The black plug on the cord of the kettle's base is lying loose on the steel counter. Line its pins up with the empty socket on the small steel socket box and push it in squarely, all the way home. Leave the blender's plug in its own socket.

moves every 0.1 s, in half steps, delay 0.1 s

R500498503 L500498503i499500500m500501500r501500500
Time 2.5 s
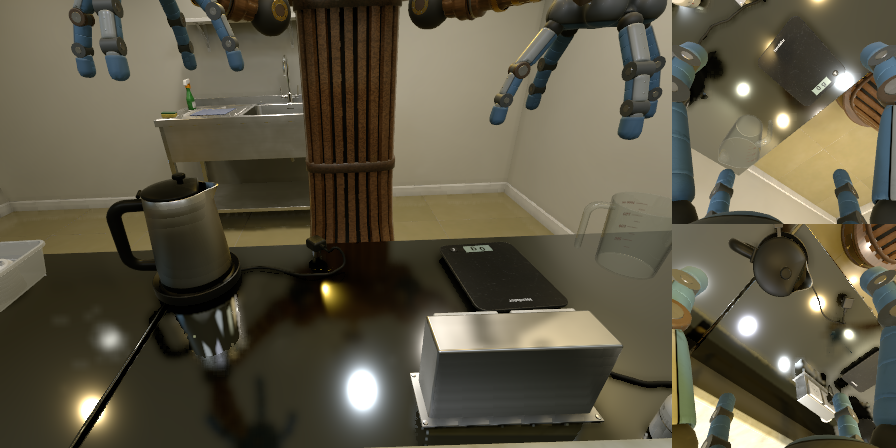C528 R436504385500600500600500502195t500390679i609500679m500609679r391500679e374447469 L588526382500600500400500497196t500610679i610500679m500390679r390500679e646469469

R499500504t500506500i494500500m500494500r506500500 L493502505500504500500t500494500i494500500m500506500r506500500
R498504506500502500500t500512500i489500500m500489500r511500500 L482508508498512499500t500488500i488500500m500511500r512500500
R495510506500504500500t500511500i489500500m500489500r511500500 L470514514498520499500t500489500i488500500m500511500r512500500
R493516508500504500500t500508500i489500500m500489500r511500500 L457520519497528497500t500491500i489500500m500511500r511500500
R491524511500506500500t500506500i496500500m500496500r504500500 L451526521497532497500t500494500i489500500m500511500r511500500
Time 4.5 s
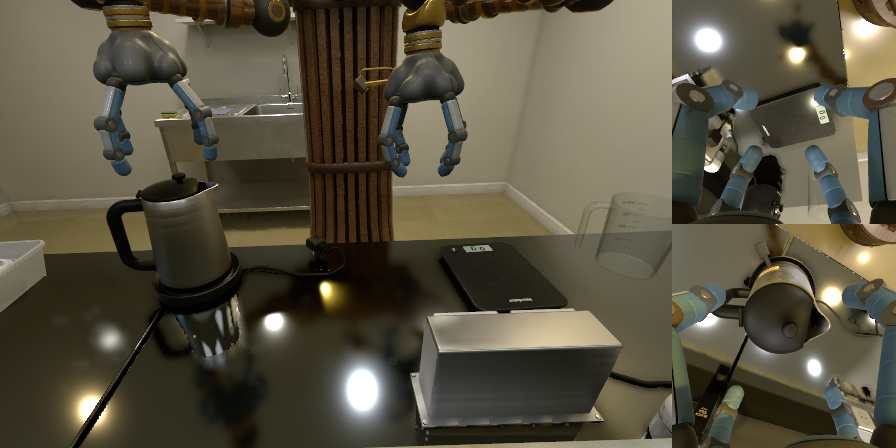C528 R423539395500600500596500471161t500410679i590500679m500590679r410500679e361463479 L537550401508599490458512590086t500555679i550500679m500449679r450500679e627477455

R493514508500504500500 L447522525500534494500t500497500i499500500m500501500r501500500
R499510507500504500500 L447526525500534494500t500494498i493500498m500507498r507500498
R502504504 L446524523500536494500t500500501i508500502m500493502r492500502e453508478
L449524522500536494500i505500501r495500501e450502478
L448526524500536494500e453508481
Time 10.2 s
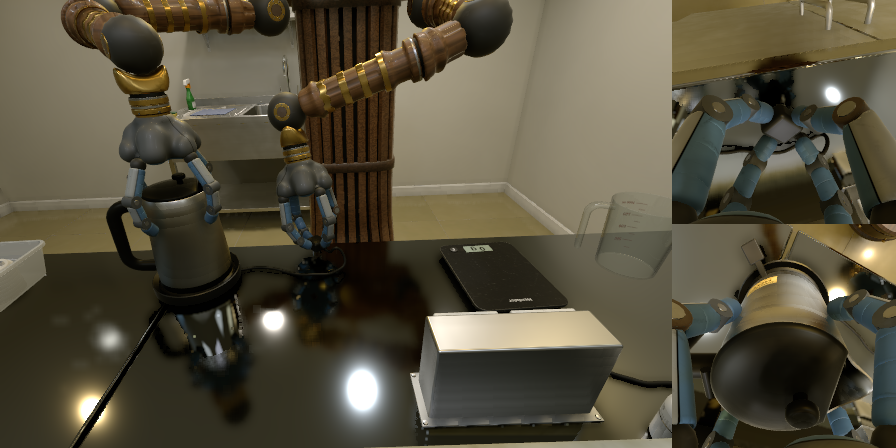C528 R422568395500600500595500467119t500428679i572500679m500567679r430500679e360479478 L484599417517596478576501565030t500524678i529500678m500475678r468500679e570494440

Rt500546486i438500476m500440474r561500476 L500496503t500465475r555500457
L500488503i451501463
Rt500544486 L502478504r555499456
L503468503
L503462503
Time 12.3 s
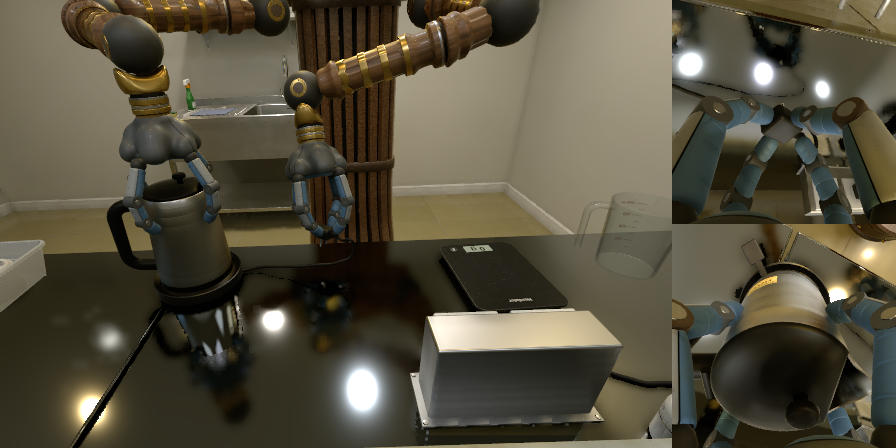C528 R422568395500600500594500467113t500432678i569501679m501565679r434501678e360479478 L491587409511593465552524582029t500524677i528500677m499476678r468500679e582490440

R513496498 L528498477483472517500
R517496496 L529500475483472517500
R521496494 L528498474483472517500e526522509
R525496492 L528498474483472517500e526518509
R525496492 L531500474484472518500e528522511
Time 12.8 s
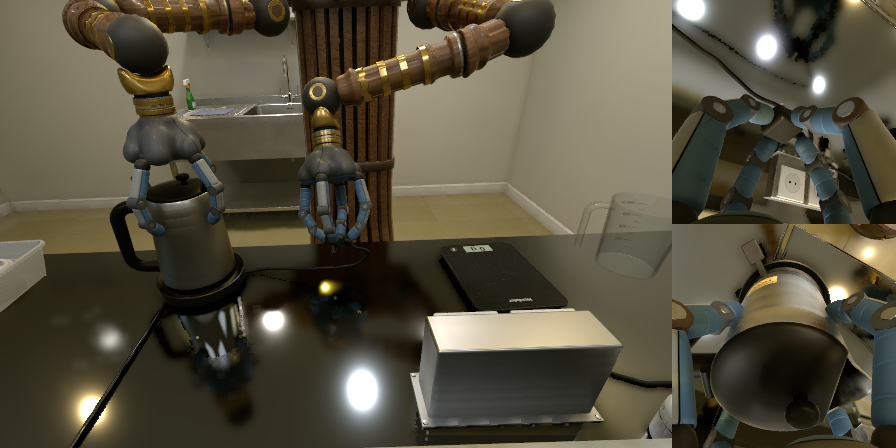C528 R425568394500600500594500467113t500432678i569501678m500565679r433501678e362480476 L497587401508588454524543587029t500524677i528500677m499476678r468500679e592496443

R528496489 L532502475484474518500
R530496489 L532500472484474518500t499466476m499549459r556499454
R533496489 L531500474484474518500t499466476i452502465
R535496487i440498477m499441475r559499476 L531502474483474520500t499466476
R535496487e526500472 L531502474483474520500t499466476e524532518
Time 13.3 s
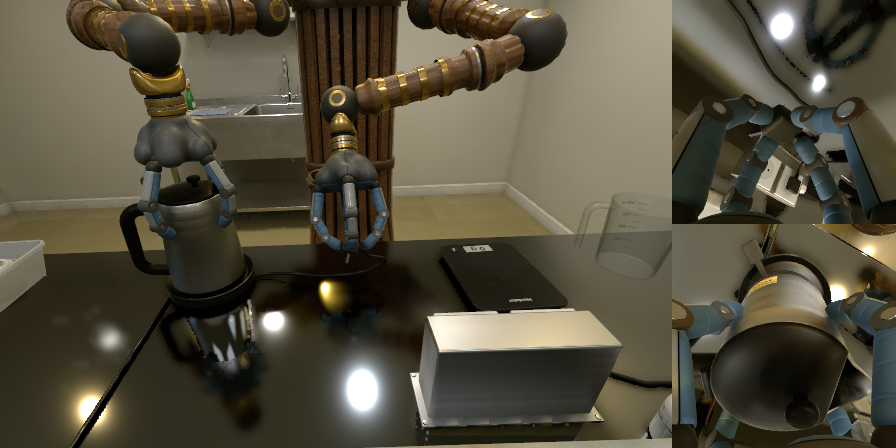C528 R431568391500600500594500467113t500431678i569501678m500565679r433501678e367481471 L505587393506582443492557582029t500524677i528500677m499476678r468500679e601503447

R536496486e528500474 L531502474483474520500t499466476r556498453e524530518
R536496486e529504472 L531502474485476521500t499466476
R536496486e528504474 L531502474483476523500t499466476
R539496486 L531502474483476523500t498466476e523542525
R537496484 L529500472483478523500t498466476e522536527
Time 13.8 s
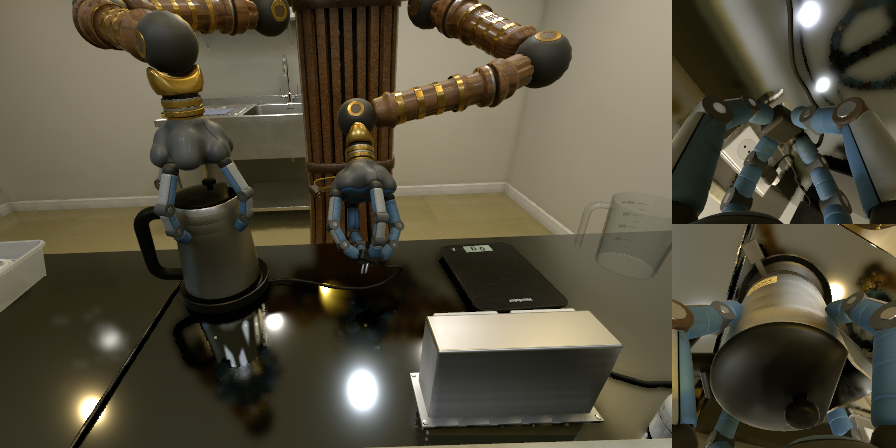C528 R440568386500600500594500467113t500431678i569501678m500564679r433501678e373480465 L513588385504574433461563567029t500524677i528500677m499476678r468500679e610513453

R539496486 L530500471483478523500t498466476i453502466e521536528
R539496486 L531506474485478524500t498466476r557498452e519544530
R537496487 L528502474483480525500t498466476e521542531
R536496486 L529502475483480525500t498466476e518542531
R535496487 L531502474483480525500t498466476e514544533
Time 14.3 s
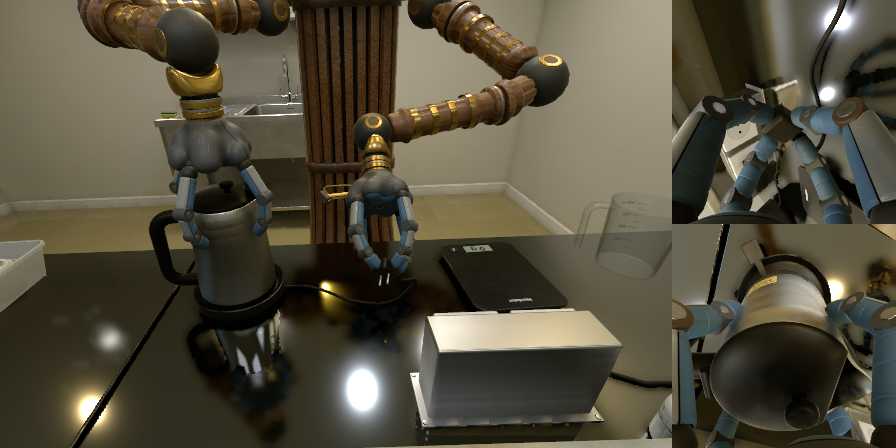C528 R449568382500600500594500467113t500431678i569501679m500564679r433500678e380480459 L520589376504565424434559547029t500524677i528500677m499476678r468500679e616524461

R535496487 L529502472482480527500t498466476e511544533
R533496489 L529504472484482528500t498466476r557498451
R533496489 L528504474484484528500t498466476
R530496489 L531502474482482527500t498466477
R529496491 L528502474484484528500t498466477i453502467e496560547
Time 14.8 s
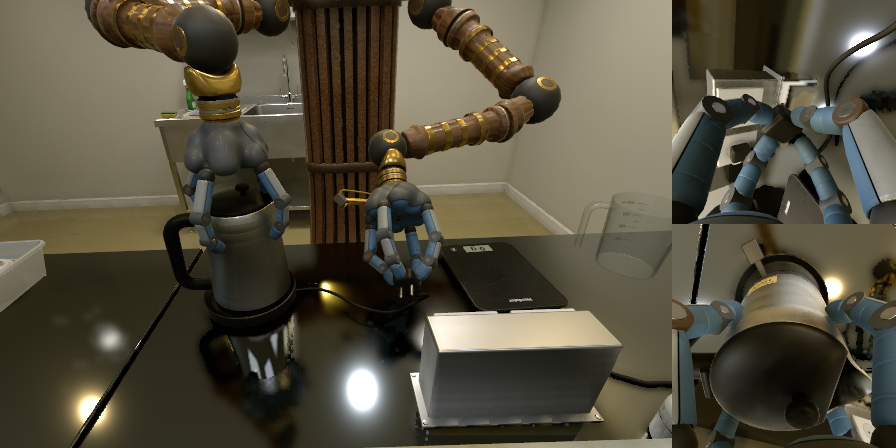C528 R457568378500600500594501467113t500431678i569501679m500564679r433500678e387481454 L528589367503554416414544525029t500524677i528500677m500476678r468500679e620536471

R525496492 L526504472482486530500t498466477e486580565
R522496493 L529504472482486530500t498467477e472594579
R520496496 L528504474482486530500t498467477e458594580
R517496496 L526504472482486530500t498467476r557498450e448586576
R513496498 L524504476483490525500t498467477e447570565
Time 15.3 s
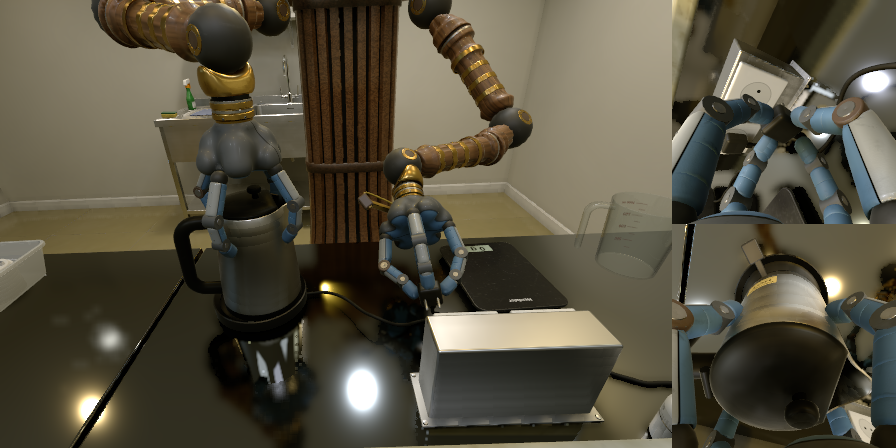C528 R462568376500600500594501467113t500431678i569501679m500564679r433500678e392481451 L536590359503542409402521506029t500524677i528500677m500476678r468500679e615557489

L520502480485492521500t498467477e451552550
R507496501 L515502486487494518500t498467477e460536534
L511502491491496513500t498467477i454502468e470524522
Lt498467477e481512510
Lt498467477m498549459r558498449
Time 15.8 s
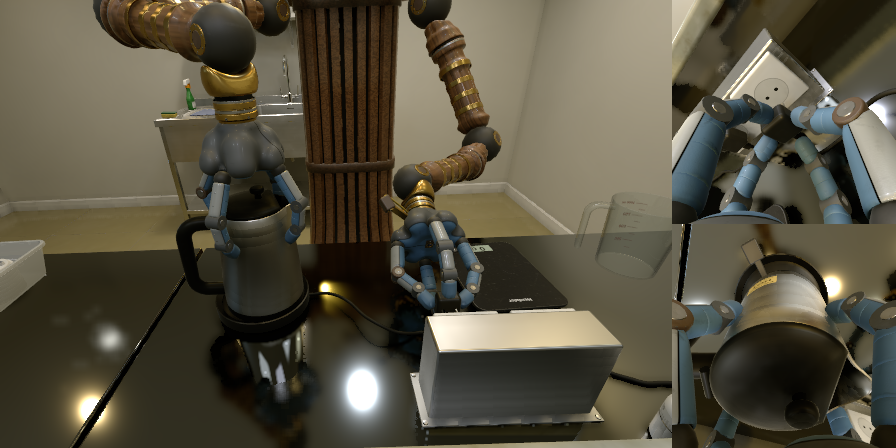C528 R463568375499600500594501467113t500431678i569501678m500564679r433500678e393481450 L540591353503532405400501497029t500524677i528500677m500476678r468500679e604570502

Lt498467477
Lt498467477
L502498501t498467477
R505496504 L501498493499498502500t498467477
R500496506 L500496484t498467477r558498448e482500487
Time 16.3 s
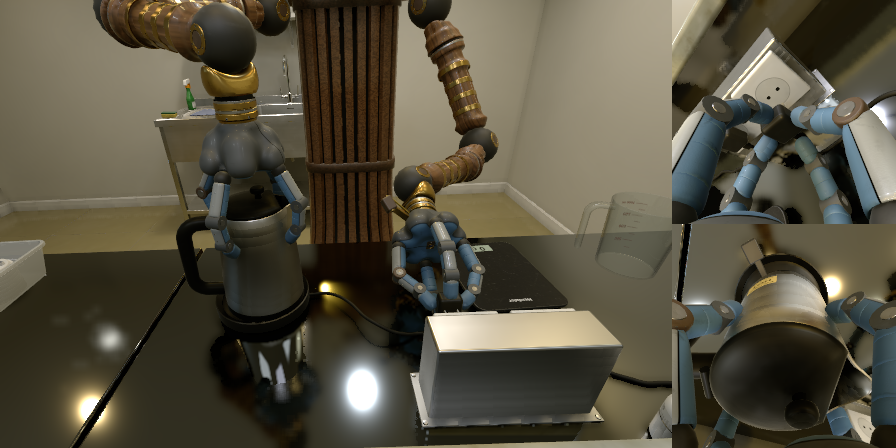C528 R463568375499600500594501467113t500431678i569501678m500564679r433500678e393481450 L540591353503532405400501497029t500524677i528500677m500476678r468500679e603571502

R498496506 L499498480500498503500t498467477e476502488
R495496509 L499498480499498504500t498467477e477500483
R495496509 L500496484t498467477i454502469e480498486
R493496508 L501496490499498502500t498467477e482498490
R493496508 L501496496t498467477e487498491
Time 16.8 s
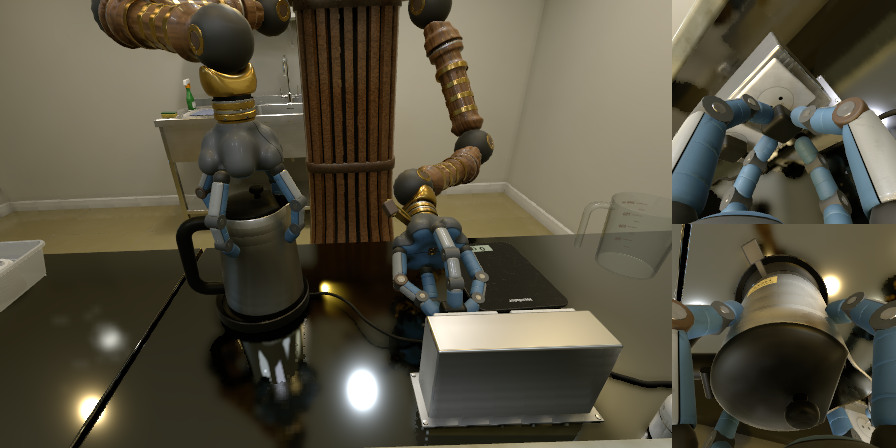C528 R463568376500600500595500467113t500432678i569501679m500565679r433501678e391481451 L540591348504532405400499496029t500524677i528500677m500476678r468500679e598571500

Lt498467477i455502469
Lt498467477
Lt498467477
Rt500534492i453497486m499454484r547499485 L502498501t498467477r558498447
Rt500512499i483499498m500483498r517500498 L500498500500502500500t498467477
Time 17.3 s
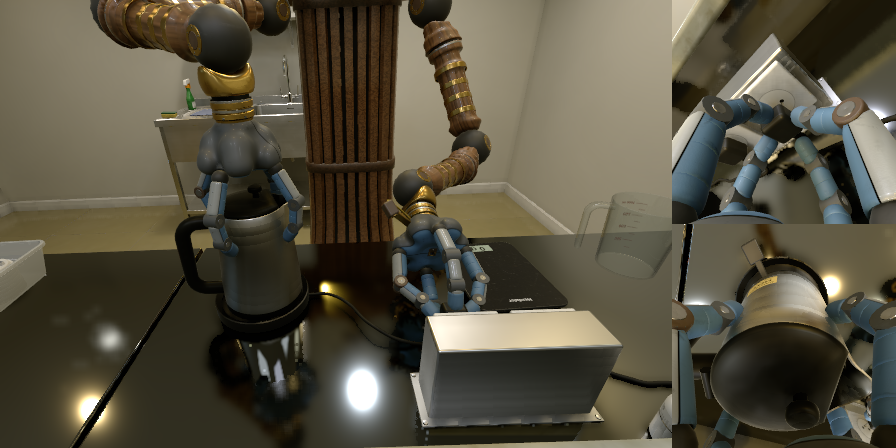C528 R462568376500600500595500467113t500432678i569501679m500565679r433501678e391481452 L540590347504531405400498495029t500524677i529500677m500476678r468500679e597571500

Rt500499500i500500501m500500501r500500501 Lt498467477
Rt500499500i501500500m500501500r499500500 L501498498t498467477
Rt500499500i501500500m500501500r499500500 L501496496t498467478
R499498502t500498500i501500500m500501500r499500500 L501496493t498467478i455502470
Rt500495500i504500500m500506500r495500500 L501498493t497467478
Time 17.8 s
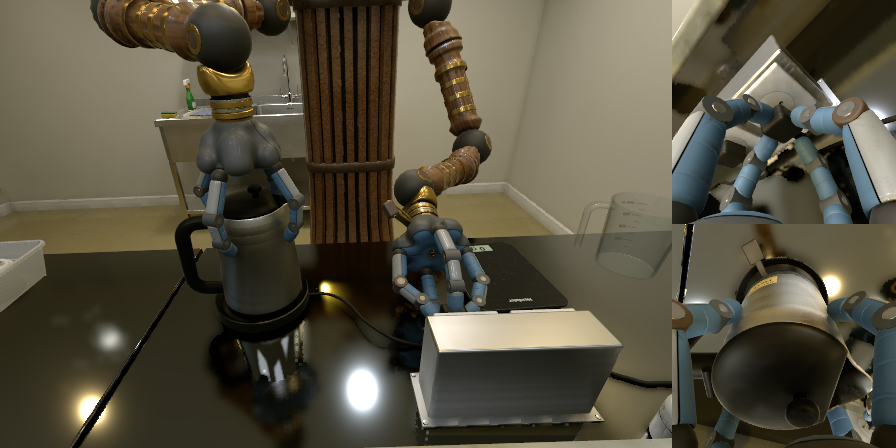C528 R462568376500600500595500467119t500429679i572501679m500568679r431501679e391481452 L540590346503532405400498496029t500524677i529500677m500476678r468500679e597571499

R500498503t500489500i511499500m500514499r487499500 L500498494t497467478
Rt500487500i515499499m500518499r485499500 L501498496t497467477e491500492
Rt500492500i510499499m500512499 Lt497467477e491502495
Ri504499500 Lt497467477i456502470
Rr499500500 Lt497467478
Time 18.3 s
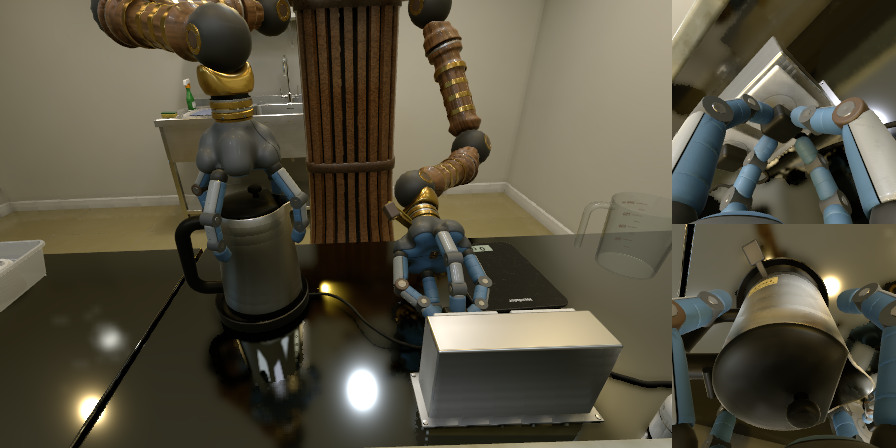C528 R462568376500600500595500467149t500416679i585501679m500584679r416500679e391481452 L540590344503532405400498496029t500524677i528500677m500476678r468500679e596571498

Rm499500500 Lt497467478
R503496503i499500500 Lt497467478
R500484503 L501498493t497467478i456502471
R500468503 L500498487t497467478
R500446503 L502498483t497468478
R502428501 L502498483t497468478
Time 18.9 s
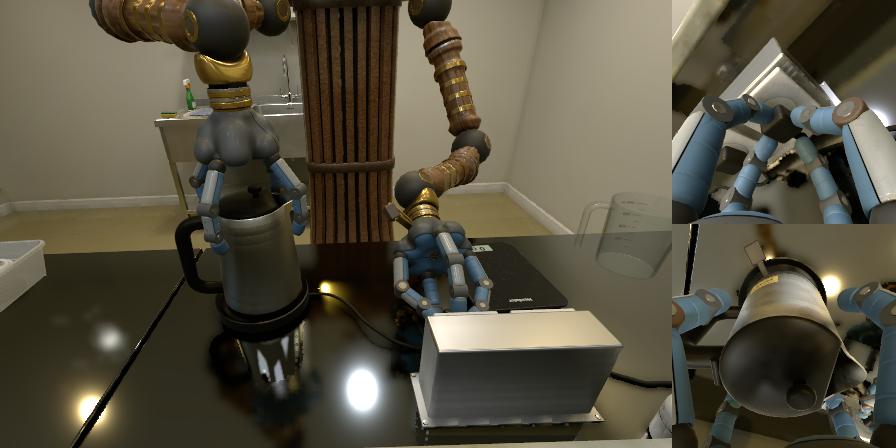C528 R462563377500600500594500467150t500416679i585500679m500585679r415500679e390480452 L540590343503532405400498496029t500524677i529500677m500476678r468500679e596571497

R502414501e504456498 L502498483t497468478e497490485
R502410501e504450498 L501498480t497468478m497549459r558498448e498484475
R500414500e507456498 L503498479t500465475i450500462m501550458r554500458e497486476
R501424498e507464498 L502498476e490490481
R500442500e507472498 L503498479e486496485
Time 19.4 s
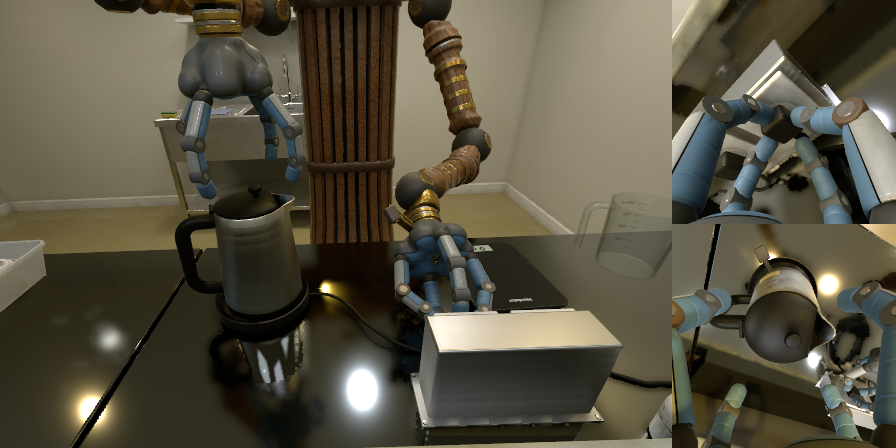C528 R462540377500600500594500467150t500416679i585500679m500585679r415500679e390468452 L540590341504532405400499496029t500523677i528499676m499475678r468500679e595569495

R500462500e507482498 L503498479e486496485
R500482500 Le492492482
hold
R501502498
hold
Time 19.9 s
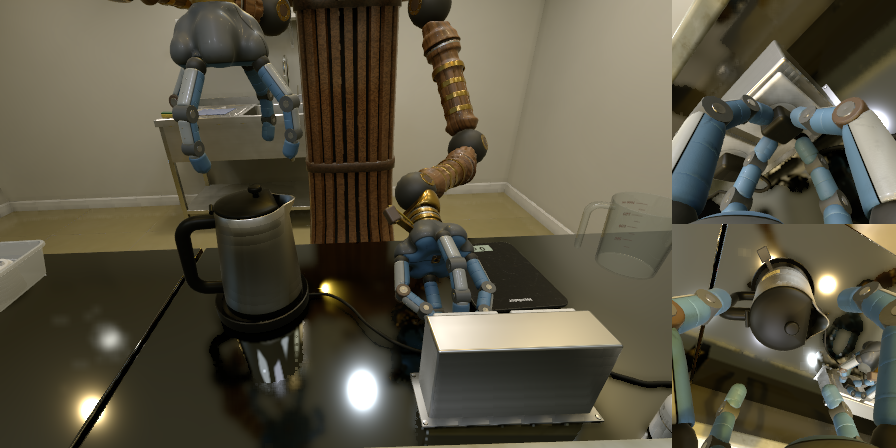C528 R462533377500600500595500467150t500416679i585500679m500585679r415500679e390463453 L540590341504532405400499496029t500523677i528499676m499475678r467500679e593570496

hold
hold
R498500499
R500502497
R500502497
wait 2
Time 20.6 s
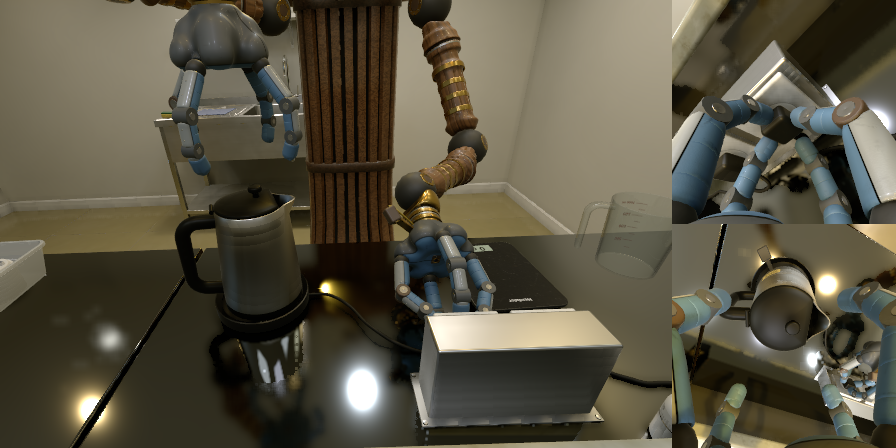C528 R462533376500600500595500467150t500416679i585500679m500585679r415500679e390463452 L540590341504532405400499496029t500523677i528499676m499475678r467500679e593570496

L503498484
L502498491
L501498496
R500498503 L500498500
L500498503
L500498503
